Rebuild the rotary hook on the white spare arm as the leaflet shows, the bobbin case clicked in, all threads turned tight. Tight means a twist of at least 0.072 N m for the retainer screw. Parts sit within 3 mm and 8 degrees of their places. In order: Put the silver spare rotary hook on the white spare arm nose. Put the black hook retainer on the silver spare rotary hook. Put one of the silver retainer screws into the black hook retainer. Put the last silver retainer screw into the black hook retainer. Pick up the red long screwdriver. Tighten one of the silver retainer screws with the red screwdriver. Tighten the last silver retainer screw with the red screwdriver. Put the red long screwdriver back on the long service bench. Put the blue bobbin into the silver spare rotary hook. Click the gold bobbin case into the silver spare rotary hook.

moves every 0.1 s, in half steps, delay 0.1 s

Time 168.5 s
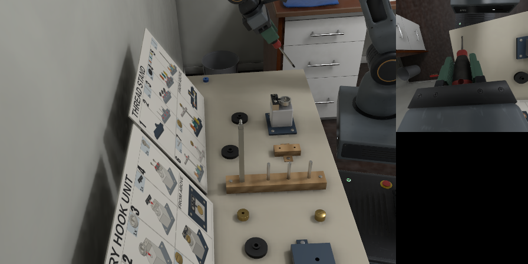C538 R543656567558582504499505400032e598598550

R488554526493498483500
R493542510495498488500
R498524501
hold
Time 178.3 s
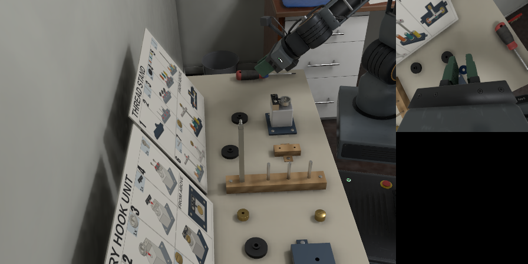C538 R531660527434570527537500593019e634593549

R578502423499484498500
R568506435499488498500
R548514452
R533520466500496500500
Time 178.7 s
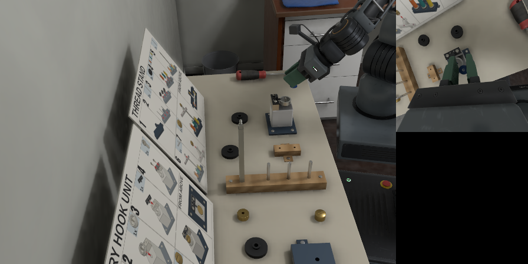C538 R548660510432570519526500596019e638594556

R516516482
hold
hold
hold
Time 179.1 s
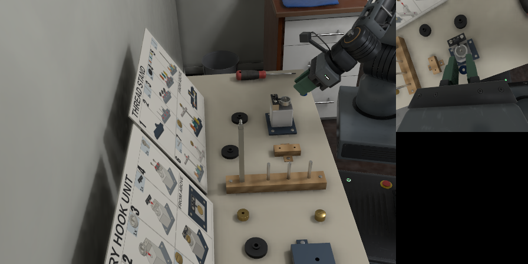C538 R552663505431570518524500597019e637593556

R484500504
R467502505
R458502506
R460500507
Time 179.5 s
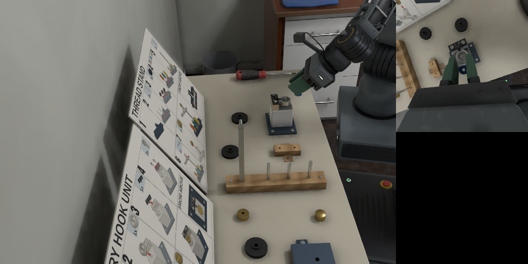C538 R548663506431571518525500597019e636593554

R465502506
R472508504
R484512504
R495510503
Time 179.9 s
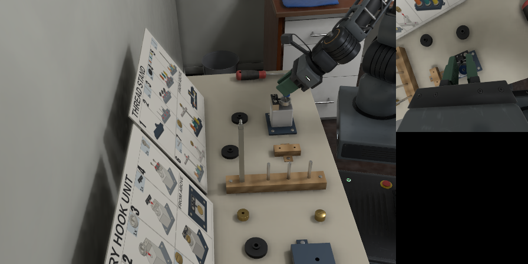C538 R540664507431571518524500597019e632592550

R500506500
hold
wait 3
R500502500
R500504500
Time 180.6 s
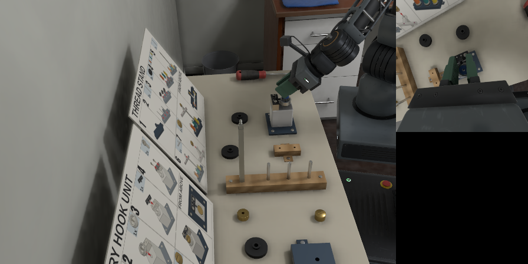C538 R540666508431570518524500597019e632592549

R502506501
R502508501
R500508500
R500508500
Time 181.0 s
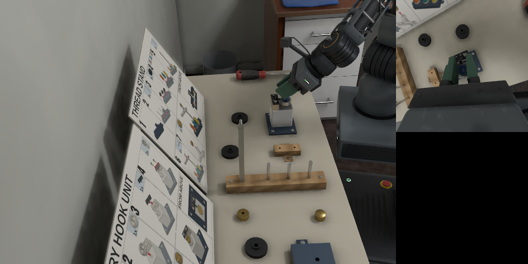C538 R541667508431570518524500597019e631592549

R499510502
R499510502
R500508500
R500508500
